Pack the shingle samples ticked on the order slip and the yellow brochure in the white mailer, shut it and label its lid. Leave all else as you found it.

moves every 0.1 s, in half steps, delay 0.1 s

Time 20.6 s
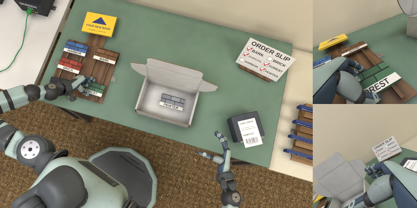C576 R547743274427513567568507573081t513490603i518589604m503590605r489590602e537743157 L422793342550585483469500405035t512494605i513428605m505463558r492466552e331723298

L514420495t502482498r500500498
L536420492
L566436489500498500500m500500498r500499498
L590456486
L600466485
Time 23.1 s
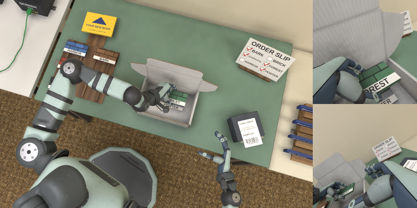C576 R547743273427513567568507573081t513490603i518589604m503590605r489590602e537743157 L516769324551585484470500405035t512493604i512428605m505462552r492463547e426714333

L497502500
L497518500
L497538500
L497560500
L499574501e499550501
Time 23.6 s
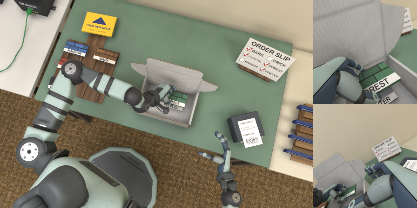C576 R547743273427513567568507573081t513490603i518589604m503590605r489590602e537743157 L516773324551585484470500405035t512493604i513428605m505462552r492463547e426716334

L497578500e497554503
L497570500
L497554500
L497538500
L497518500
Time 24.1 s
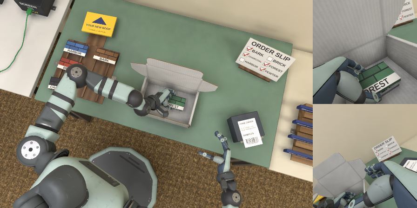C576 R547743274427513567568507573081t513490603i518589604m503590605r489590602e537743157 L516792324550585484470500404035t512493604i513428605m505462552r492463547e425727334

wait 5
L496498498
hold
hold
Lt502482498
hold
Lt501491500i500509500
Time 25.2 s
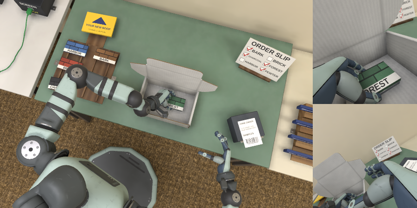C576 R547743273427513567568507573081t513490603i518589604m503590605r489590602e537743157 L515794324551585484470500404035t512493604i513428605m505462552r492463547e425729334

Lt499500500i500500501
Lt499500500i500499500
Lt499501500
Lt500501500i500500499
Li500499500
